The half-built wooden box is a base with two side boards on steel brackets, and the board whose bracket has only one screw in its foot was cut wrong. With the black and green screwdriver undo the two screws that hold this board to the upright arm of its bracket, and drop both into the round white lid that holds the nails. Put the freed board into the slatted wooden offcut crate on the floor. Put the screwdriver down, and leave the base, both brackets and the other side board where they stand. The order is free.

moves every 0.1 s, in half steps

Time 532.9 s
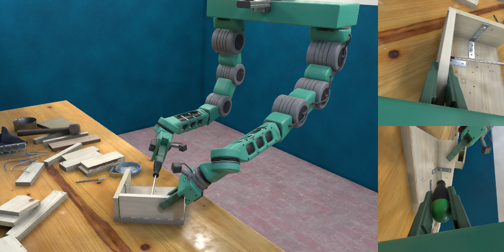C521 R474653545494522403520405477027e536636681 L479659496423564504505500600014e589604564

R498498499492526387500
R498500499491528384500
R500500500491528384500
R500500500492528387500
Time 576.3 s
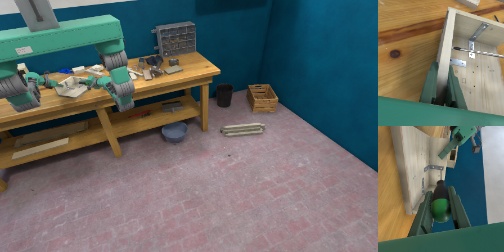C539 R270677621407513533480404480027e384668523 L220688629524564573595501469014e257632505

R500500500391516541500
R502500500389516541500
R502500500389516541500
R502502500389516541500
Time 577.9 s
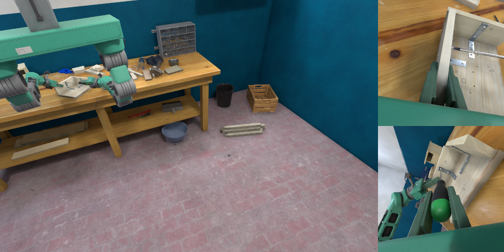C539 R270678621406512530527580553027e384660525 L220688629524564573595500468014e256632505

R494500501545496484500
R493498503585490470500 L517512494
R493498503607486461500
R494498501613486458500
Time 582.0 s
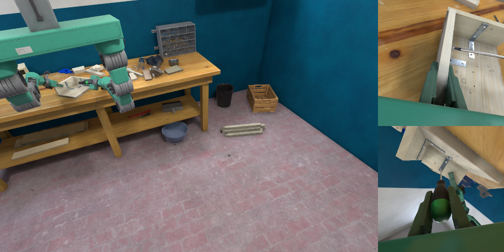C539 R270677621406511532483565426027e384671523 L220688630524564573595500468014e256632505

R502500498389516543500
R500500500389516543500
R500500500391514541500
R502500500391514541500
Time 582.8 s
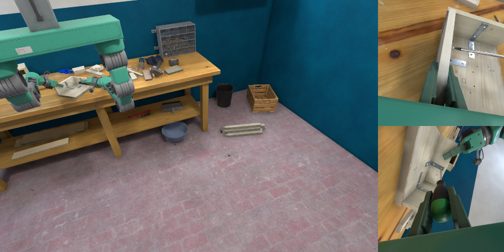C539 R270677621407513533472416453027e385669523 L220688630524564573595500468014e256632505

R500502500391516541500
R502500500391514541500
R502500500391514541500
R502500500389516541500
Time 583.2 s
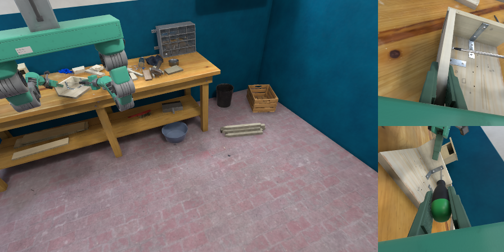C539 R270677621406513533497405530027e384667523 L220688630524564573595500468014e256632505

R500500500389516541500
R500500500389516541500
R502500500389514541500
R502502500391514541500
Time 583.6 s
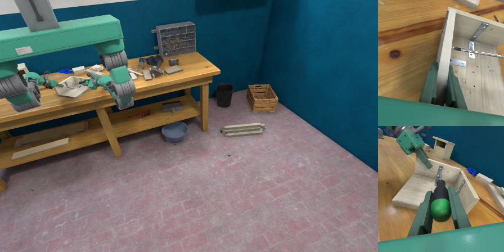C539 R270677621406514532524458588027e384665524 L220688630524564573595500468014e256632505

R502502498391516541500
R501502496389516541500
R500500498389514541500
R500500500389514541500
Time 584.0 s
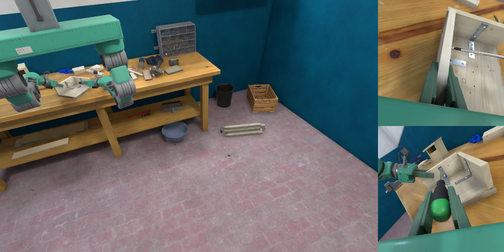C539 R270678621406513531534540585027e384662524 L220688630524564573595500468014e256632505

R502500500398514538500
R502500498436508525500 L507512495
R500500500476504511500
R496498499 L511512493498504500500
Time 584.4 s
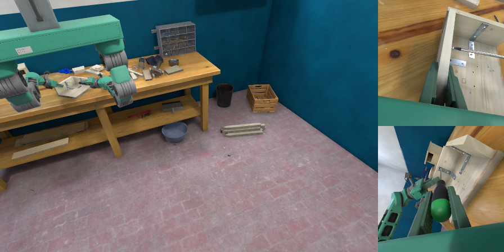C539 R270678621406512531527581552027e384660524 L220688630524564573595500468014e256632505

R494498501507500497500 L513512494498506500500
R496498501545496484500
R496500501585490470500
R496498501607486461500
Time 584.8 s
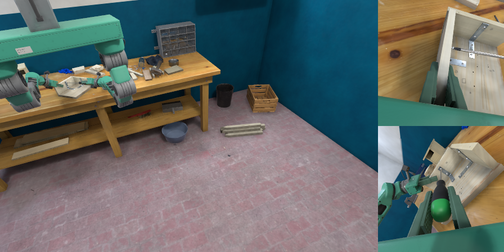C539 R270678621406512531532559574027e384661524 L220688629524564573595501468014e256632505

R496498501611486459500
R496500501613486460500
R496500501613486460500
R496500501611486459500
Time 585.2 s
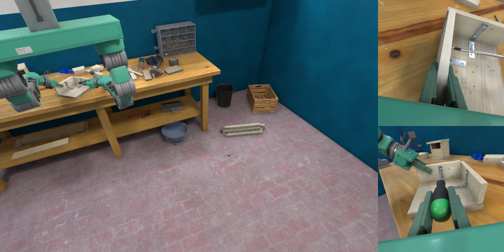C539 R270677621406513531528479594027e384664524 L220688629524564573595501468014e256632505

R496500501613486458500
R494502499613488458500
R496500499613488458500
R496502501611486459500
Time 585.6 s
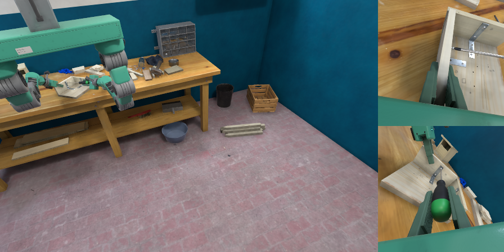C539 R270677621406513533505413549027e384666523 L220688629524564573595501468014e256632505

R495502503613486458500
R496500501613486458500
R496500501613488458500
R496500501613488458500
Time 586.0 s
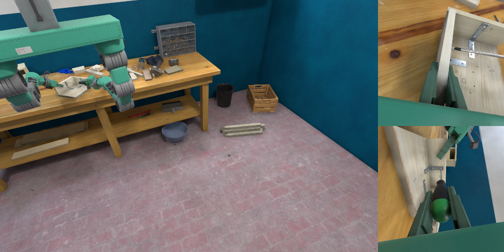C539 R270677621406512533477407471027e385668523 L220688629524564573595501468014e256632505

R496502501613488460500
R495500503611488459500
R495500503613488458500
R495500503613488458500
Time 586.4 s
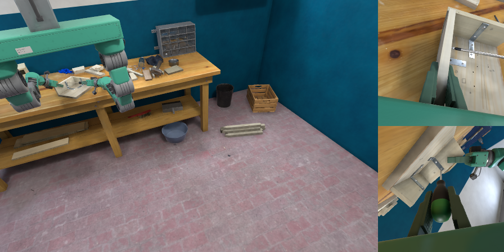C539 R270677621406511533465464413027e385670523 L220688629524564573595501468014e256632505

R496500501613488460500
R495500503613488458500
R495498503613488458500
R495500503613488460500
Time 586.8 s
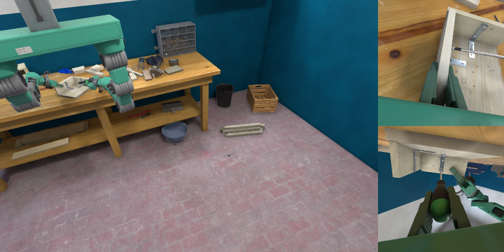C539 R270678621406511532476546415027e384671523 L220688629524564573595501468014e256632505

R495500503613488460500
R495500503613488460500
R496498501613488460500
R496498501615488458500
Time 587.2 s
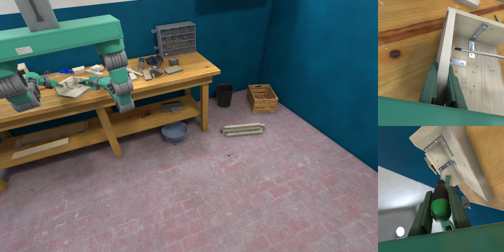C539 R270678621406511531503597474027e384671524 L220688629524564573595501468014e256632505

R495498503607488461500
R495500503570492476500
hold
hold
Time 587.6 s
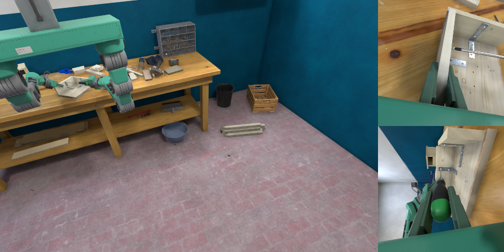C539 R270678621405512530520595524027e384671524 L220688629524564573595501468014e256632505

hold
R498498500 L509512493498504498500
R500498498496502501500 L507512495
R502500498459506516500 L505512495498502500500
R502500498417512531500
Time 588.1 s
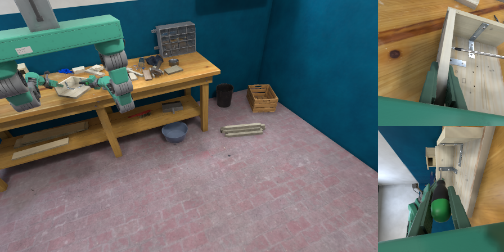C539 R270678621406512531516598513027e384671524 L220688629524564573595501468014e256632505

R502500498395514540500
R500500498391516541500
R502500500391516543500
R502498500391514541500
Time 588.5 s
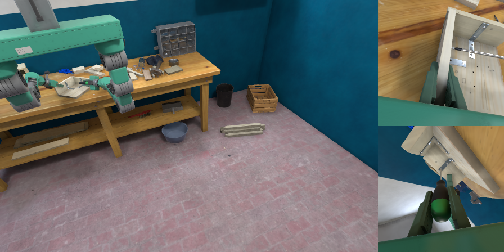C539 R270678621406511532488579439027e385671523 L220688629524564573595501468014e256632505

R502498500391514541500
R502500500391516541500
R500500500389516543500
R502500500391516541500
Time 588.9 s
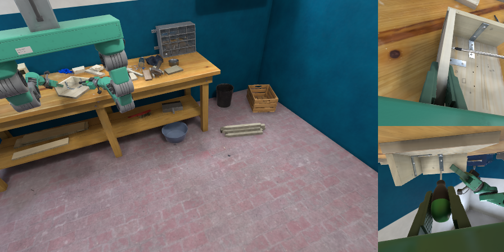C539 R270678621406511533468506406027e385670523 L220688629524564573595501468014e256632505

R502498500391516541500
R502500500389516543500
R502500500389516543500
R500500500391516541500
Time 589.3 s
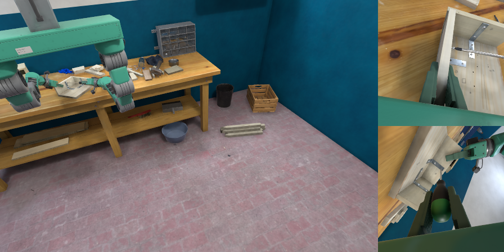C539 R270677621406512533468430436027e385669523 L220688629524564573595500468014e256632505

R500500500389516541500
R502500500391514541500
R502500500391514541500
R502502500389516541500
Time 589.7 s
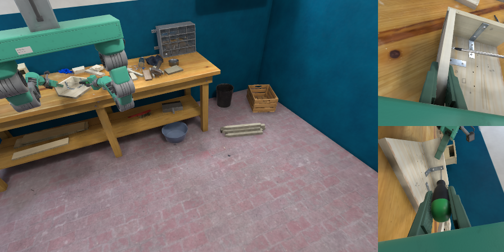C539 R270677621406513533490401510027e385668523 L220688629524564573595500468014e256632505

R500500500389516541500
R502502500389516541500
R502500500391514541500
R502500500389514541500
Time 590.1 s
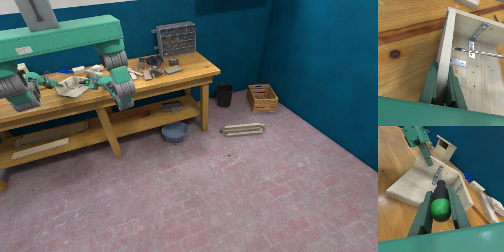C539 R270677621406513532518440578027e384665523 L220688629524564573595500468014e256632505

R500500498391514541500e500494502
R500500498389516541500
R500502498391514541500
R502500498391514541500
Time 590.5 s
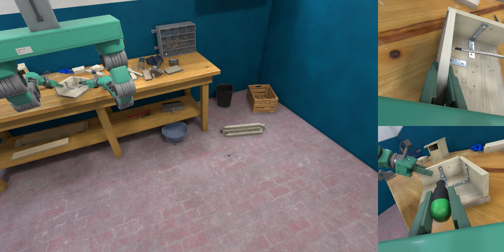C539 R270678621406513531533520592027e384664524 L220688629524564573595500468014e256632505

R502500498391514541500
R502500498398514538500
R500500500434508525500 L507512495
hold
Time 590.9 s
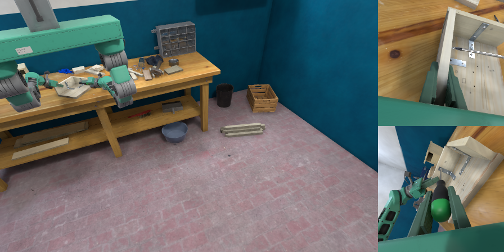C539 R270678621406512531528580554027e384661524 L220688629524564573595501468014e256632505

R496500499 L511512493498504500500
R496500501508500497500 L513512494498506500500
R496498501545496484500
R496498501585490470500
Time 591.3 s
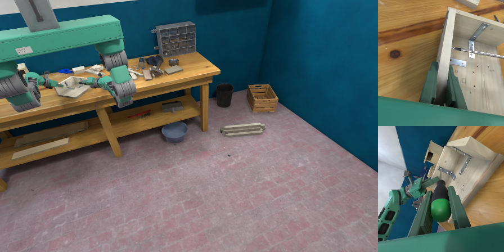C539 R270678621406512531530572562027e384661524 L220688629524564573595501468014e256632505

R496500501606488463500
R496500501613486460500
R496498501613486458500
R496500501611486459500
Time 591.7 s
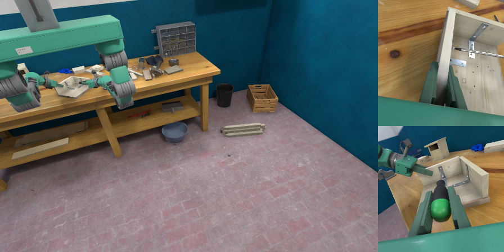C539 R270677621406514531531499595027e384664524 L220688629524564573595501468014e256632505

R496502499611488459500
R494500499613488460500
R496500501613486458500
R496500501613486458500
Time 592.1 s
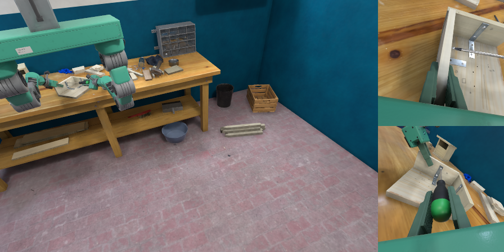C539 R270677621406513532512425565027e384666523 L220688629524564573595501468014e256632505

R496502501611486459500
R496502501613486460500
R496500501613486458500
R496500501613488458500
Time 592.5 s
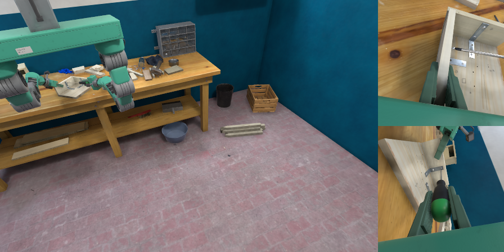C539 R270677621406512533484402491027e385668523 L220688629524564573595501468014e256632505

R496500501613488458500
R496502501611488459500
R496500501611488459500
R496500501613488460500
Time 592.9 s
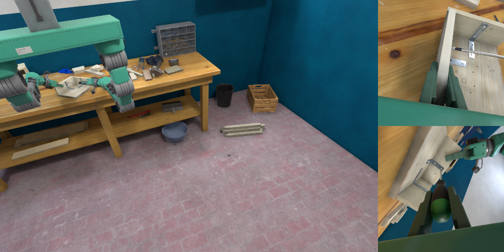C539 R270677621406511533466446423027e385670523 L220688629524564573595501468014e256632505

R495500503613488458500
R495500503613488458500
R495500503611488459500
R495500503611488459500
